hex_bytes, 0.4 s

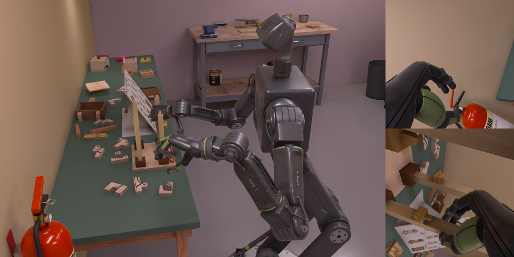R -196 776 1697, -14 46 88, -99 2 -17, 17, tips 16 29 124, 24 62 125, 7 62 125, -10 43 55, -22 42 51. L -95 563 917, -68 73 2, 59 57 -57, 36, tips 15 -21 124, 24 -72 126, 6 -72 125, -10 -40 66, -21 -40 59. Base. Camera 952, -1 44 90, 100 3 0

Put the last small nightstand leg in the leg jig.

86D804836800800800F9A8008008008008008008008008008008008008008008008008008008008008009F6800800800800800800800800800800800800800800800800800800
